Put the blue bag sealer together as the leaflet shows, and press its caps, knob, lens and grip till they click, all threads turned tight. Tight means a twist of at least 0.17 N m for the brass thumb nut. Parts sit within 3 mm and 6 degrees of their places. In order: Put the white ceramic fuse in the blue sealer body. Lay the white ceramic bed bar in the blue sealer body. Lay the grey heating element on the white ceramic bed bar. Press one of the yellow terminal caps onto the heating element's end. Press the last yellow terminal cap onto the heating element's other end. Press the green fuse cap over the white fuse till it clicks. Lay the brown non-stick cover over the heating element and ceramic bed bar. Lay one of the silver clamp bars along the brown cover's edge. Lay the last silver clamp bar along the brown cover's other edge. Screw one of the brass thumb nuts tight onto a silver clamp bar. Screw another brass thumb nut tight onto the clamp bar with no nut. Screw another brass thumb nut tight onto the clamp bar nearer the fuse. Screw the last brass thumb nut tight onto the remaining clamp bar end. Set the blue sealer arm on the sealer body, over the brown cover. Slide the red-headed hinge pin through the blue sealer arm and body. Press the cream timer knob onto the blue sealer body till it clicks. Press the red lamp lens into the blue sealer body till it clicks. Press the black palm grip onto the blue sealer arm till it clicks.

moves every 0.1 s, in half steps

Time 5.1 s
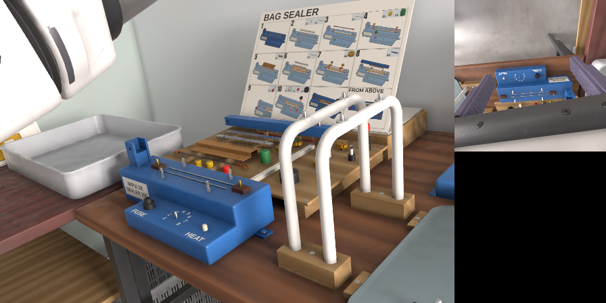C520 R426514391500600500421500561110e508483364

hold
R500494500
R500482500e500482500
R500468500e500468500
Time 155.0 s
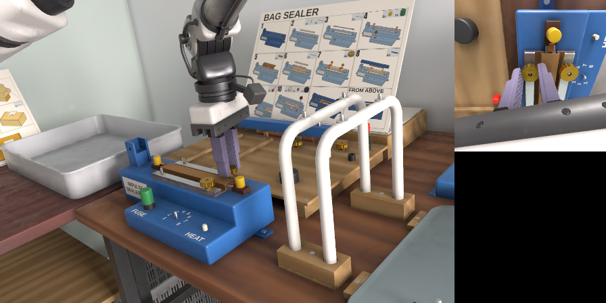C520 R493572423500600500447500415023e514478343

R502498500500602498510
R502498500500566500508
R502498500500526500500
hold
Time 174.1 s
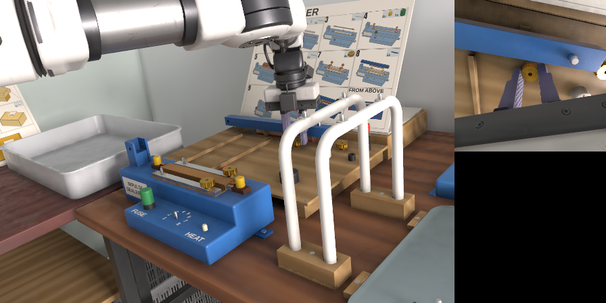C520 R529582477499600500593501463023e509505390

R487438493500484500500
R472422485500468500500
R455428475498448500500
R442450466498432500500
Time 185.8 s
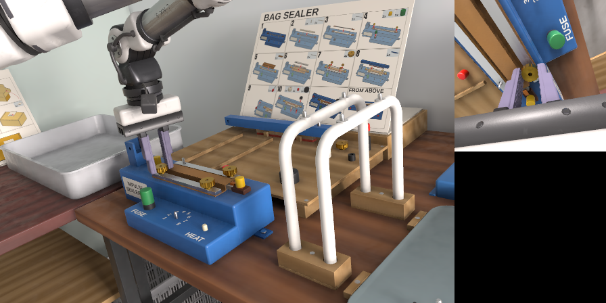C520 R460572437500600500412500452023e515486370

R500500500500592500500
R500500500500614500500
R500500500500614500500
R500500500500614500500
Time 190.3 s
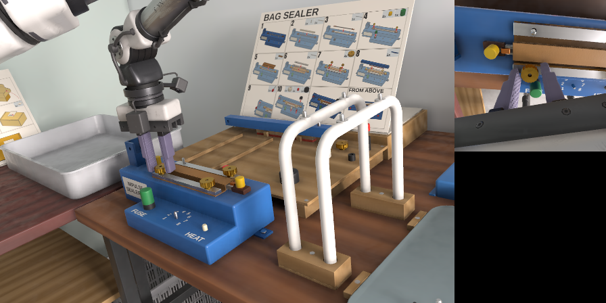C520 R460572437500600500593500463031e513480371

R500500500500386500500
R500500500500384500500
R500500500500384500500
R500500500500386500500
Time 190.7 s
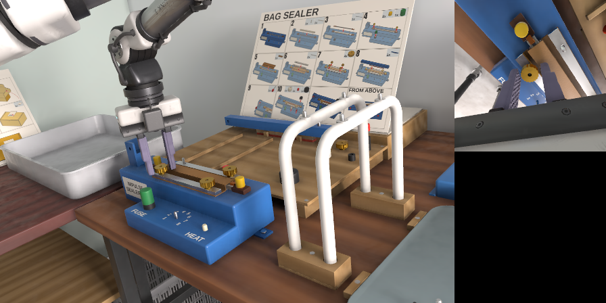C520 R460572436500600500590500544031e513482371

R500500500500386500500
R500500500500384500500
R500500500500384500500
R500500500500386500500
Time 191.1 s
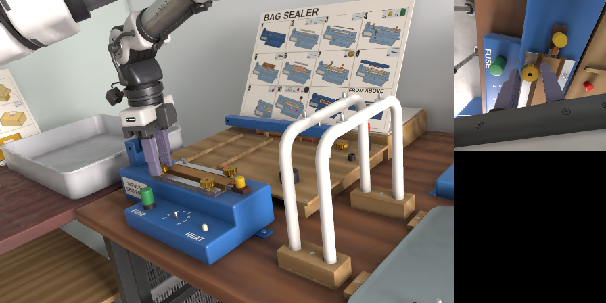C520 R460572437500600500537500593031e514483370

R498500500500386500500
R498500500498384500500
R500500500498384500500
R500500500500386500500
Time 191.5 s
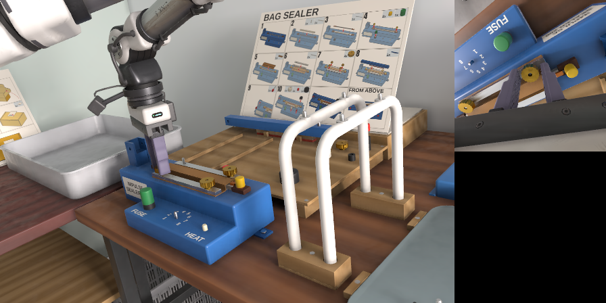C520 R460572437500600499447501585031e514484371

R500500500500386500500
R500500500500384500500e504514498
R500500502500384500500
R500500500500386500500
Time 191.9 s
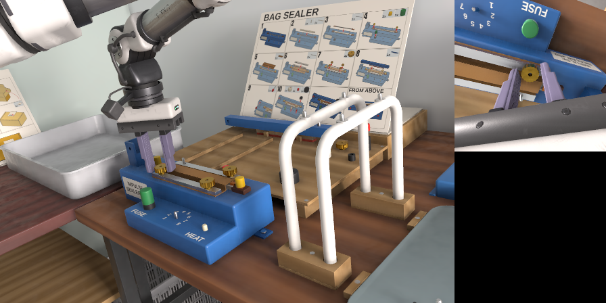C520 R460572437500600500402500518031e515486370

R500500500500394500500
R500500500500432500500
R500500500500474500500
hold
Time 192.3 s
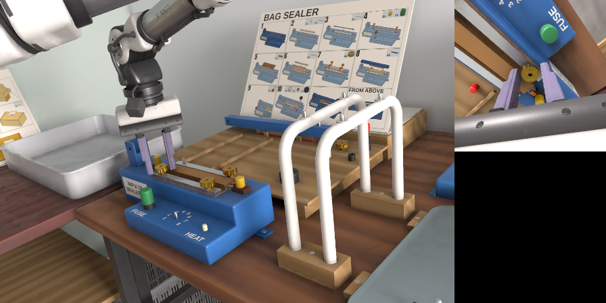C520 R460572437500600500403500477031e515486370

R500500500500500500483
hold
hold
hold
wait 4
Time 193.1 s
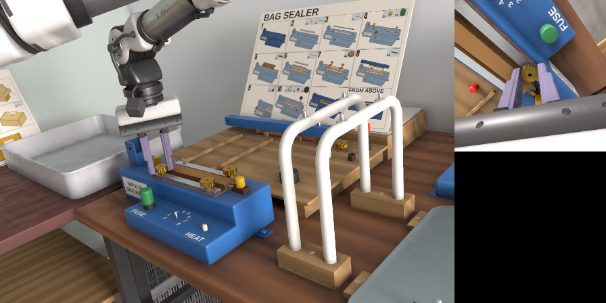C520 R460572437500600500403500477023e515486370

R500500500500544500500
R500500500500588500500
R500500500500608500500
R500500500500610500500
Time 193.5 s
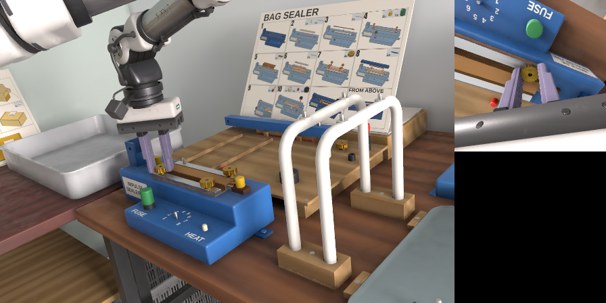C520 R460572437500600500404500527023e514486370

R500500500500610500500
R500500500500610500500
R500500500500610500500
R500500500500610500500
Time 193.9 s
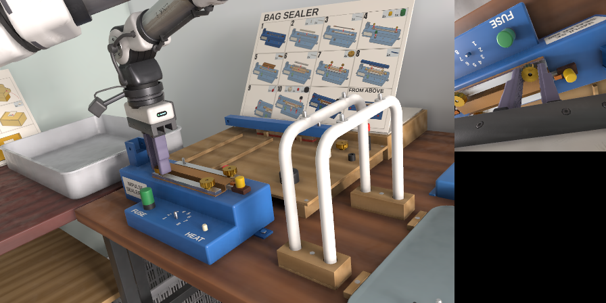C520 R460572437500600500452500588023e514485370

R500500500500608500500
R500500500500608500500
R500500500500610500500
R500500500500610500500
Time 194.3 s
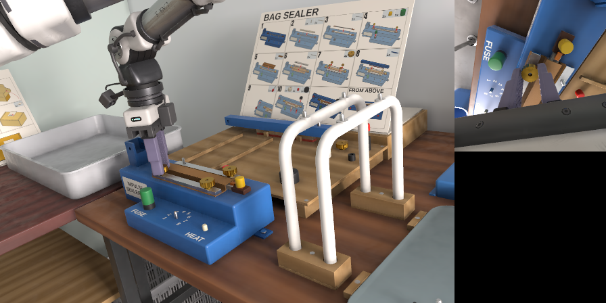C520 R460572436500600500529500596023e514484370

R500500500500610500500
R500500502500610500500
R500500502500610500500
R500500502500610500500
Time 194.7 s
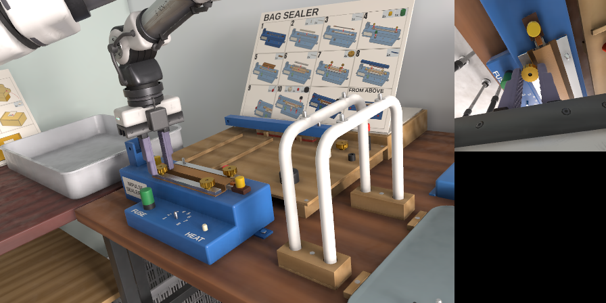C520 R460572436500600500589500546023e514483371

R500500502500610500500
R500500502500610500500
R500500502500610500500
R502500502500610500500
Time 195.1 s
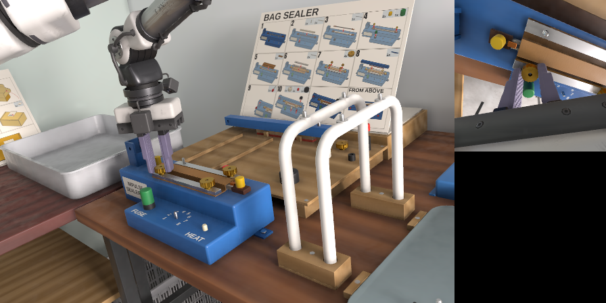C520 R460572436500600500595500469023e513482371

R502500502500610498500
R502500502500610498500
R502500502500610498500
R502500502500610498500
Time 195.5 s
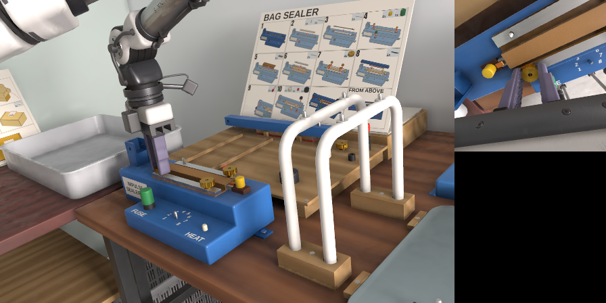C520 R460572436500600500544500410023e513480371

R502500502500610498500
R502498500500610500500
R502498500500610500500
R502498500500602498510
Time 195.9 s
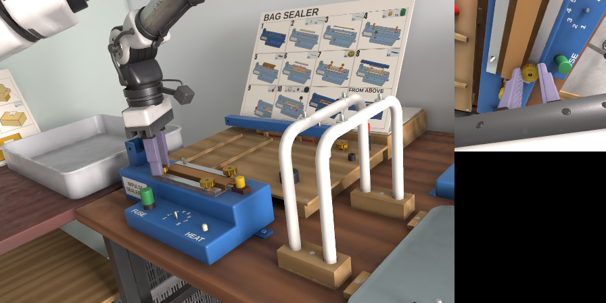C520 R460572437500600500466500406023e512478372

R502498500500566498508
hold
R502498500500504500500
hold
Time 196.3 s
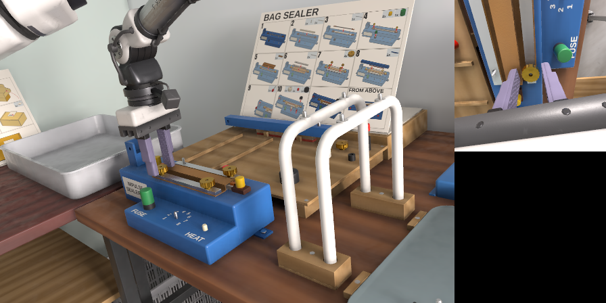C520 R460572437500600500441500420033e512477372

hold
hold
hold
hold
R500500500500454500500
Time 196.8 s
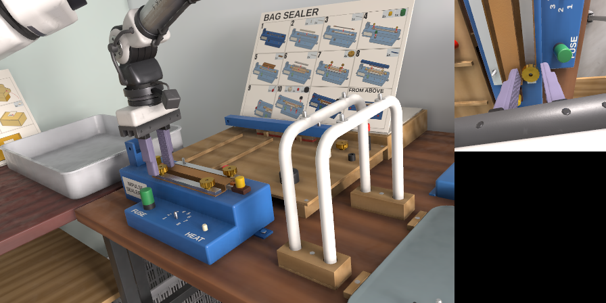C520 R460572437500600500443500418031e512477372

R500500500500406500500
R500500500500386500500
R500502500500386500500
R500502500500386500500
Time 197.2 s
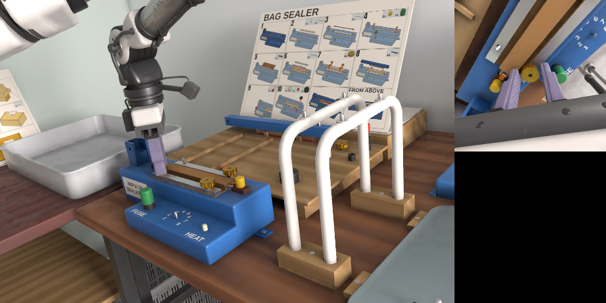C520 R460572437500600500510500401031e512479372

R500500500500384500500
R500498500500384500500
R500500500500386500500
R500500500500386500500
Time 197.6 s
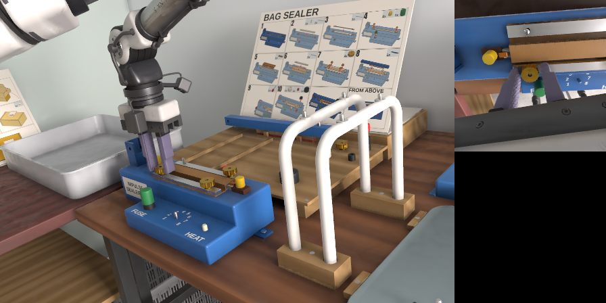C520 R460572437500600500586500450031e513480371

R500500500500384500500
R500500500500384500500
R500500500500386500500
R500500500500386500500
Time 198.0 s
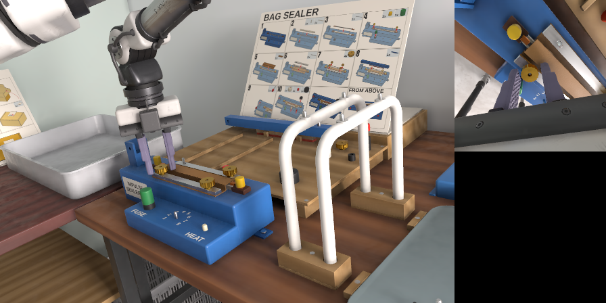C520 R460572437500600500595500530031e513481371

R500500500500384500500e504512496
R500500500500384500500
R500500500500386500500
R500500500498386500500
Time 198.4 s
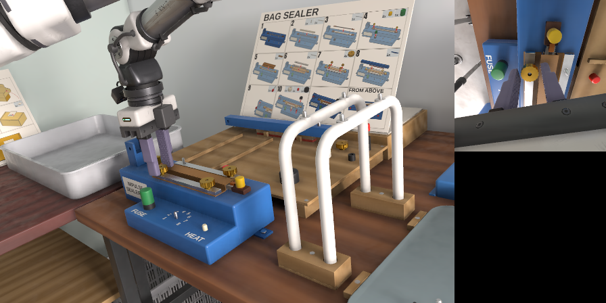C520 R460572437500600500551500586031e514483370

R500500500498384500500
R498500500500384500500
R500500500500386500500
R500500500500386500500
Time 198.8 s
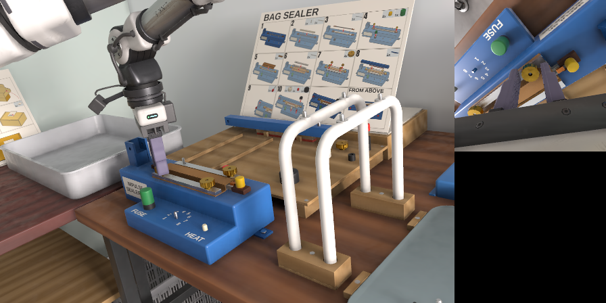C520 R460572436501600500470500595031e514484370

R500500500500386502500
R500500500500384500500
R500500500500384500500
R500500500500386500500
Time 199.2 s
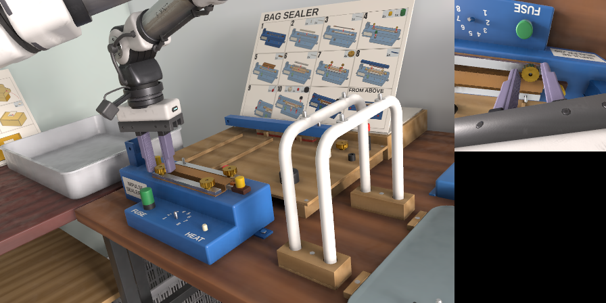C520 R460572436500600500405500532031e514485370

R500500500500386500500
R500500500500384500500
R500500500500392500500e500512502
R500500500500432500500
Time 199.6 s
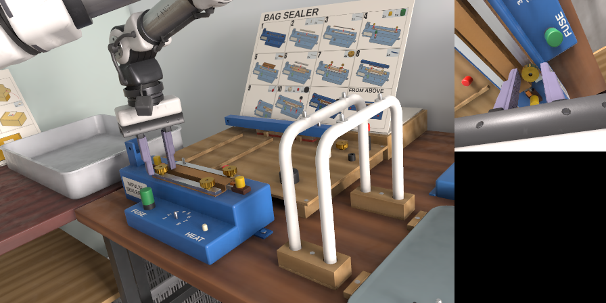C520 R460572437500600500410500456031e515486369

R500500500500474500500
hold
R500500500500500498483
hold
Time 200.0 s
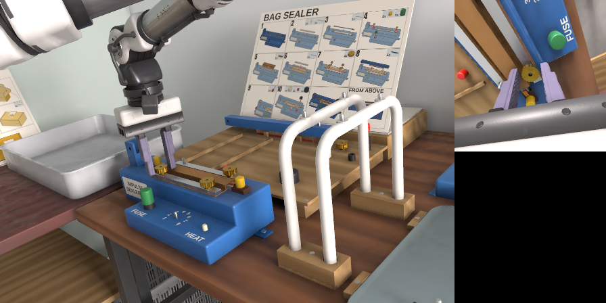C520 R460572437500600500412500452031e515487370

hold
hold
hold
hold
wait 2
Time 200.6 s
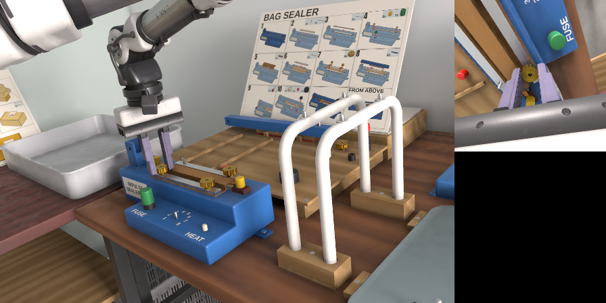C520 R460572436501600500412501452023e515486370

R500500500500546500500
R500500500500594500500
R500500500500614500500
R500500500500614500500
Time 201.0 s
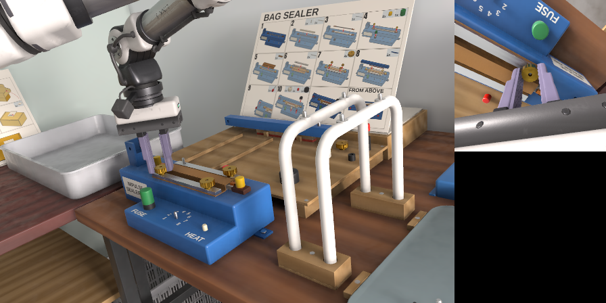C520 R460572436501600500401501513023e514486370

R500500500500614500500
R500500500500616500500
R500500500500616500500
R500500500500614500500
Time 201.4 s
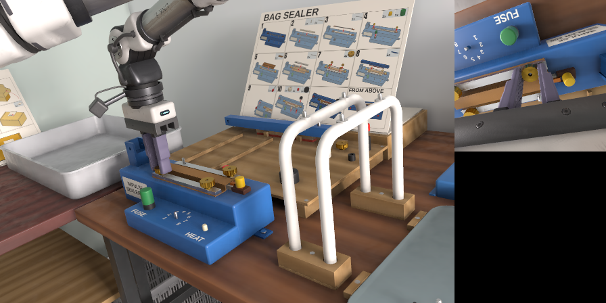C520 R460572436500600499443501582023e514485370

R500500500500614500500
R500500500500616500500
R500500500500616500500
R500500500500614500500
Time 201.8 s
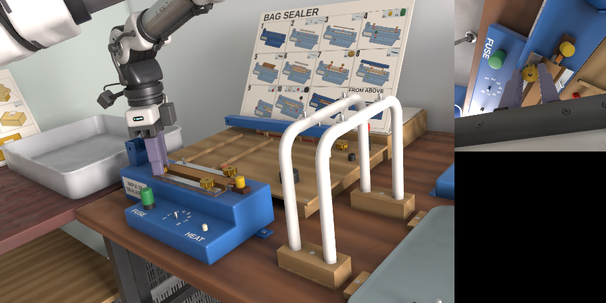C520 R460572436500600500523500597023e514484370

R500500500500614498500
R500500500500616498500
R500500500500616500500
R500500500500614500500
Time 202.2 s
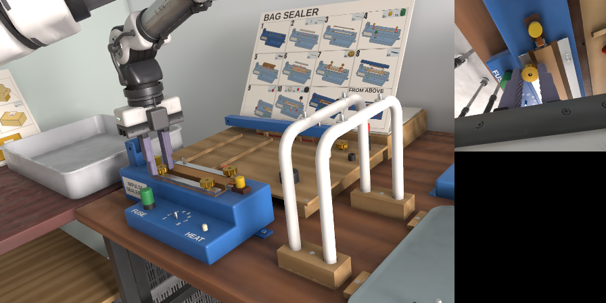C520 R460572436500600499582500557023e514483371

R502500500500614500500
R500500500500616500500
R500500500500616498500
R500500500500616498500
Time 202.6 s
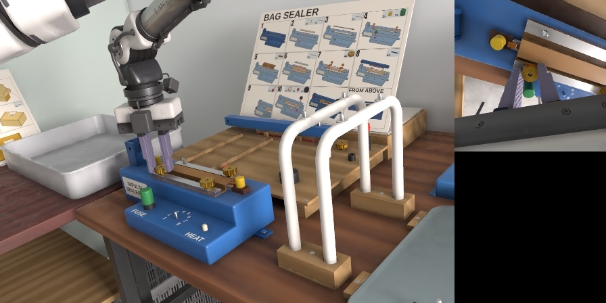C520 R460572437500600500597500478023e513481371

R502500500500614498500
R502500500500614500500
R502500500500616500500
R502500500500616498500
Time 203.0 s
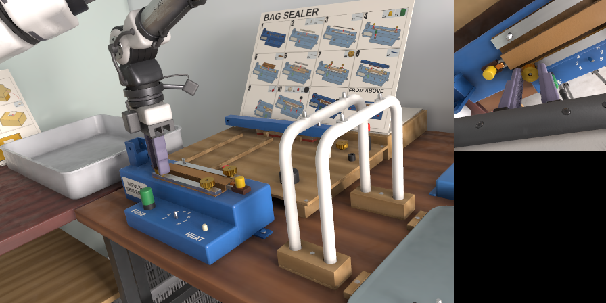C520 R460572437500600500549500413023e513479371

R500500500500614498500
R502500500500614500500
R502498500500616500500
R502498500500608500510
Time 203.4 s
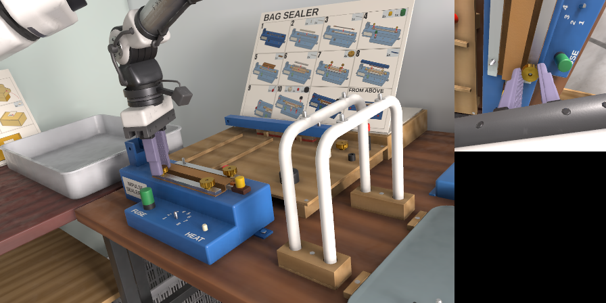C520 R460572437500600500468500405023e512477372

R502498500500568500508
R502498500500526500500
hold
hold
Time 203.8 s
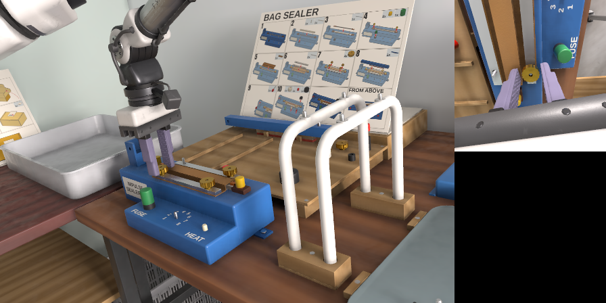C520 R460572436500600500441500419031e512476372

hold
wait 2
R498500500500456500500
R498500500500412500500
R500500500500394500500
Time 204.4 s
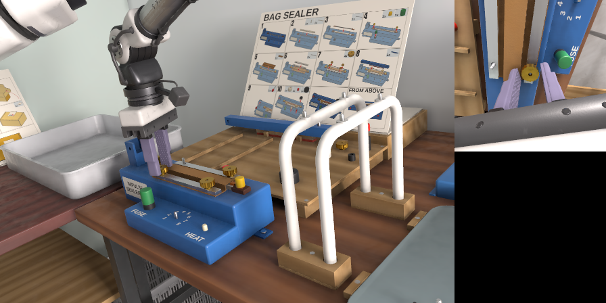C520 R460572437500600500459500409031e512477372

R502502500500392500500
R500502500500392500500
R500500500500392500500e504512498
R500500500500390500500
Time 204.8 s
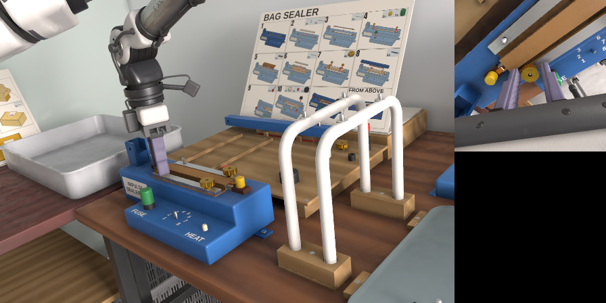C520 R460572437500600500535500406031e512479371

R500500500500390500500
R500500500500392500500
R500500500500392500500
R500500500500392500500
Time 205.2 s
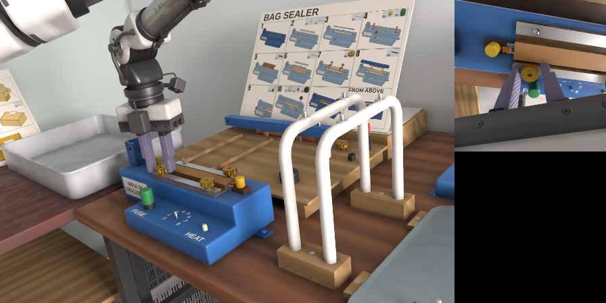C520 R460572436500600499591500459031e513481371

R500500500500390500500
R500500500500390500500
R498500500500392500500
R498500500500392500500
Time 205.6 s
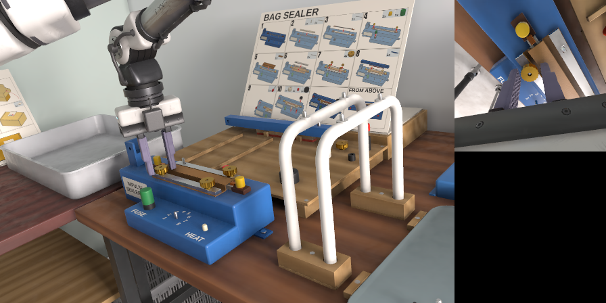C520 R460572436501600500589500546031e513482371

R500500500500392502500
R502500500500392502500
R500500500500390500500
R500500500500390500500
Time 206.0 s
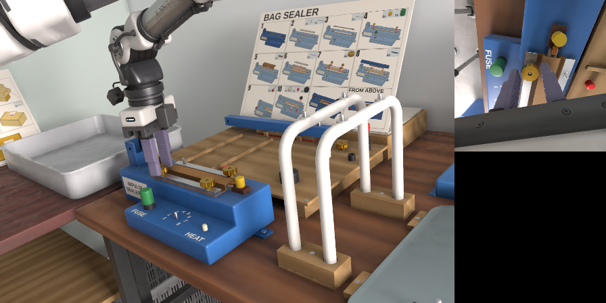C520 R460572436500600500530500595031e514483370

R500500500500392500500
R500500500500392500500
R500500500500390500500e502512500
R500500500500390500500
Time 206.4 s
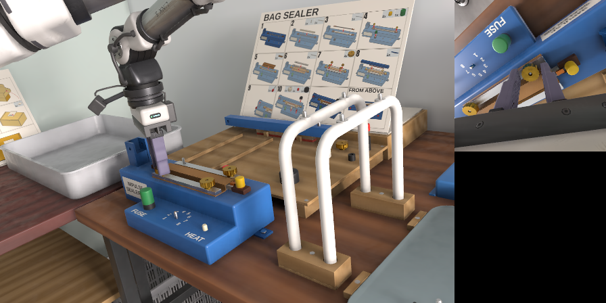C520 R460572436500600500453500588031e514485370

R500500502500392500500
R500500500500392500500
R500500500500392500500
R500500500500392500500
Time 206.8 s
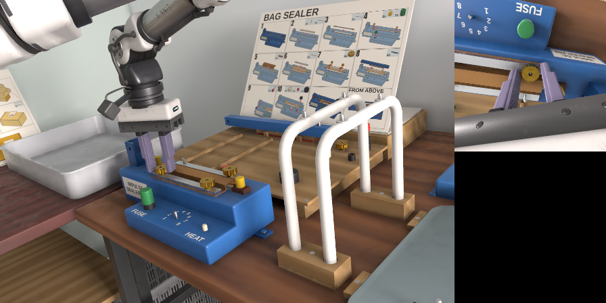C520 R460572437500600500404500529031e514486370

R500500500500398500500
R500500500500434500500
hold
hold
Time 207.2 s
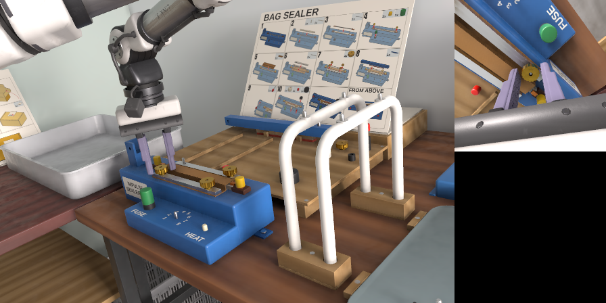C520 R460572437500600500402500481031e514486370

R500500500500500500483
hold
hold
hold
hold
